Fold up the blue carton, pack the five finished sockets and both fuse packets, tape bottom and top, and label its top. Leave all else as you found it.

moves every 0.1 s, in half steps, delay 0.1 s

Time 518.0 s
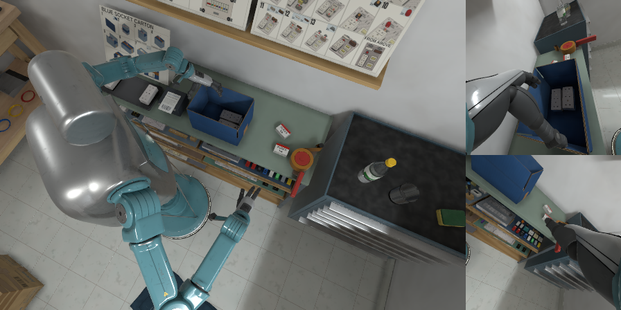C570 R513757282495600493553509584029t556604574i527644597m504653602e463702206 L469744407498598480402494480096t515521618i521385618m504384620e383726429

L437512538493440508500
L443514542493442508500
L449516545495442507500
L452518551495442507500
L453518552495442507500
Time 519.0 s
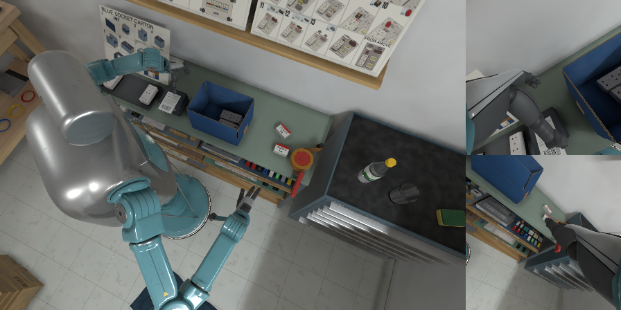C570 R513757282495600493553509584029t556604574i527644597m504653602e463702206 L440753430512596474470479407096t515521618i521385618m504384620e359728426

L423530534495442507500
L419532527495442507500
L414536521495442507500
L411538516496440509500e448494475
L409540508496440509500e440474489
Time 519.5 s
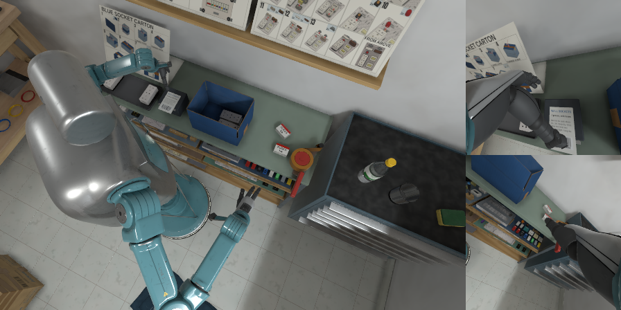C570 R513757282495600493553509584029t556604574i527644597m504653602e463702206 L420761439520595477522473406096t515521618i521385618m504384620e346729419

L407540504493442508500e436456500
L409542503493442508500e440452503
L413546503495442507500e450452504
L422548510495444507500e463464499
L432548518495448507500e477488487
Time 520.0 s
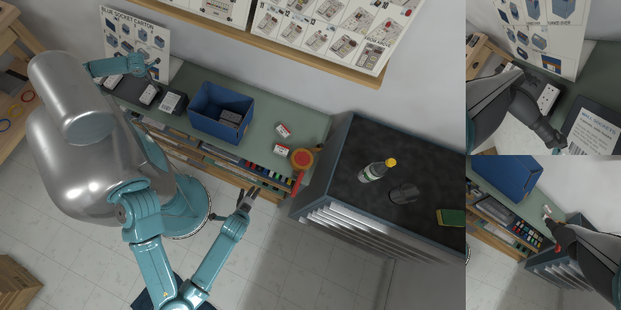C570 R513757282495600493553509584029t556604574i527644597m504653602e463702206 L397772440524596484568471433096t515521618i521385618m504384620e331719417

L449540518496460505500e491506482
L467530511497472504500
L483514507499486503500
L495504503
hold
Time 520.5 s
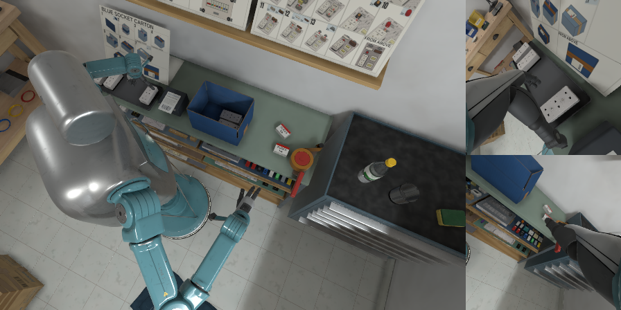C570 R513757282496600492553509584029t556604574i527644597m504653602e463702206 L385780444525596488587472459096t515521618i521385618m504384620e328719414

hold
L500514500t500499501i500502501m500503501
L502532499t500493505i500507505m500509505
L502554499t500489506i500511506m500512505
L502570499i500513505m500512503
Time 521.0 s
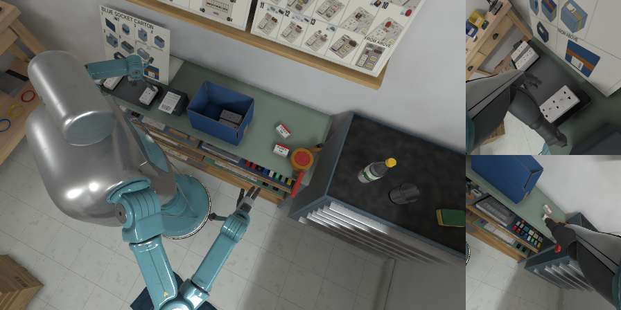C570 R513757282495600492553509584029t556604574i527644597m504653602e463702206 L385785444525596488587473459096t515518621i521388621m504390623e328720414

L500570500t500488503i500514503m500511501
L500560500t500489501m500512500
L500542500i500506500m500511500e509512495
L502524499t500496500i500505500m500505500e506504499
L500510500t500495500i500505500m500504500
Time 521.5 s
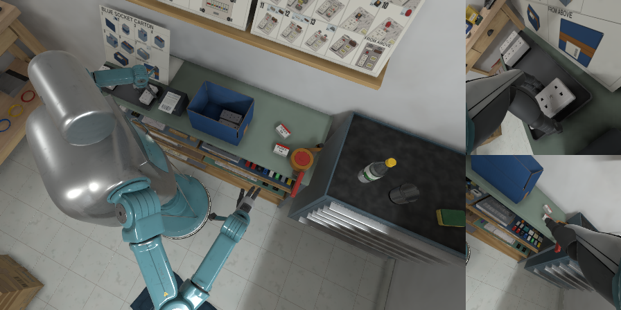C570 R513757282495600492553509584029t556604574i527644597m504653602e463702206 L385799444524596489587473459080t515501624i521405625m505408625e332726411

Lt500498500i501502500m500501500
Lt500494501i500504501m500502500
Lt500489501i500508501m500504500
Lt500485500i500511501m500506500
Lt500491500i500509501m500504500
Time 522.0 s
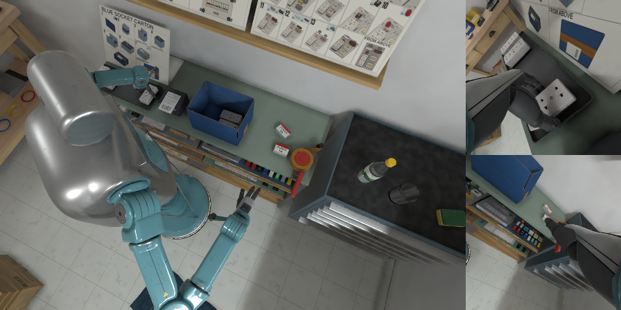C570 R513757282495600492553509584029t556604574i527644597m504653602e463702206 L385800445523597490587475458067t515492625i520408625m505412625e332726411

Lt500492499i500509500m500505500
Lt500490498i500511499m500508499
Lt500490498i500511499m500508499
Lt501489498i500511499m500509499
Lt501487498
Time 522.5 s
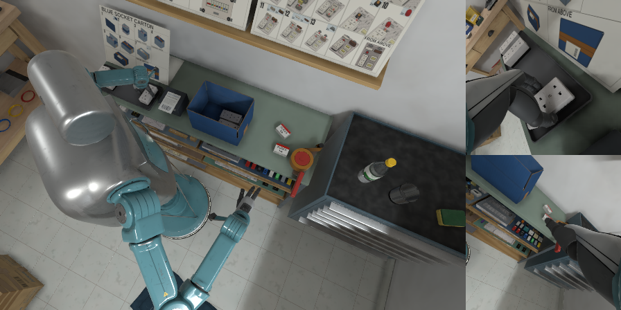C570 R513757282495600492553509584029t556604574i527644597m504653602e463702206 L385800444524596489587474458051t515485624i520419625m505418625e332726411

hold
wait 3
L502500499
L502492499
L502474499
L500450500
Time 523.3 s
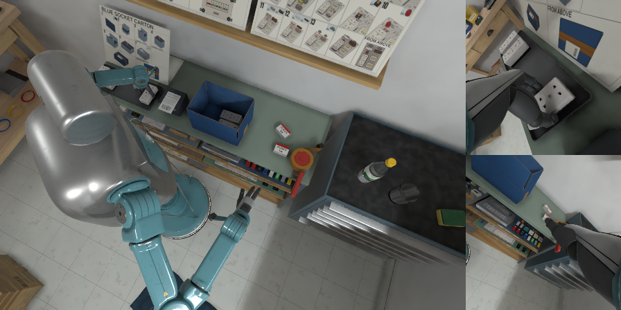C570 R513757282495600492553509584029t556604574i527644597m504653602e463702206 L385799444525596489587473458050t516485624i520419625m505419625e332726411

L505430504500506500500
L516416512498518501500
L527416522498532501500e499458546
L539424527498546501500e509454554
L548434526498554501500e515456553
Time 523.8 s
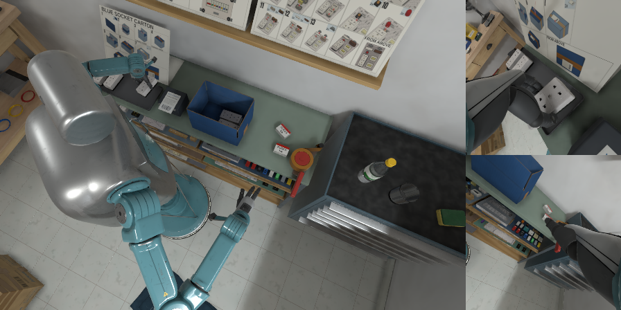C570 R513757282495600492553509584029t556604574i527644597m504653602e463702206 L389780447522596485579473445050t516485624i520419625m505419625e330719417

L552442520496558500500e519460549
L553448515496558500500
L554452512498558501500
L557452508498558501500
L556456504497558499500
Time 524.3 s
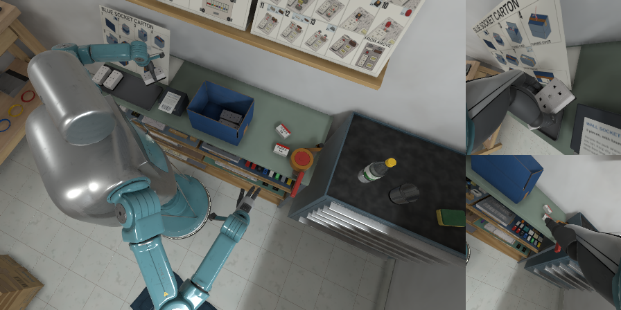C570 R513757282495600492553509584029t556604574i527644597m504653602e463702206 L402766451510596474542472414050t516485624i520419625m505419625e335709429

L556458499497558499500
L555462498498558501500
L556464495498560501500
L557466492497560499500
L560468489497558499500
